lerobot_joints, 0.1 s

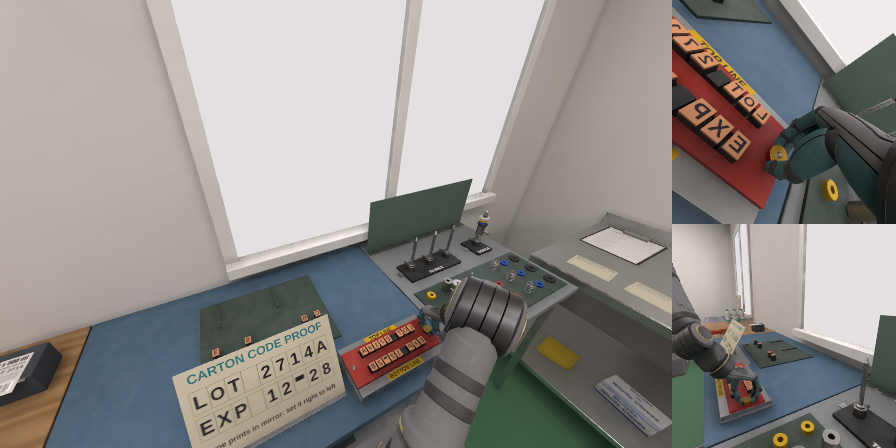R joints 67 39 2 101 59 38 -111, 342 -366 45, 0 0 -100, 100 -2 0, 18, tips 12 23 104, 18 53 105, 4 54 105. Torso joints 587. Base. Head -26 31. Camera 18 118 742, 77 -38 -52, -45 -90 0
{"j1.pos": 66.5, "j2.pos": 39.3, "j3.pos": 2.0, "j4.pos": 100.8, "j5.pos": 58.7, "j6.pos": 37.7, "j7.pos": -111.2, "grip.pos": 23, "thumb_x.pos": 12.2, "thumb_y.pos": 22.8, "thumb_z.pos": 104.3, "index_x.pos": 17.8, "index_y.pos": 53.4, "index_z.pos": 104.8, "middle_x.pos": 3.8, "middle_y.pos": 54.4, "middle_z.pos": 105.0, "t1.pos": 587.0, "forward.pos": 0.0, "left.pos": 0.0, "turn_left.pos": 0.0, "pan.pos": -26.4, "tilt.pos": 31.3}

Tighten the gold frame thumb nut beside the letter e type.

{"j1.pos": 66.6, "j2.pos": 36.6, "j3.pos": 3.5, "j4.pos": 106.2, "j5.pos": 66.2, "j6.pos": 28.8, "j7.pos": -108.9, "grip.pos": 5, "thumb_x.pos": 13.2, "thumb_y.pos": 26.8, "thumb_z.pos": 103.3, "index_x.pos": 17.8, "index_y.pos": 52.4, "index_z.pos": 103.8, "middle_x.pos": 3.8, "middle_y.pos": 53.4, "middle_z.pos": 104.0, "t1.pos": 586.8, "forward.pos": 0.1, "left.pos": 0.1, "turn_left.pos": 0.0, "pan.pos": -26.4, "tilt.pos": 31.3}
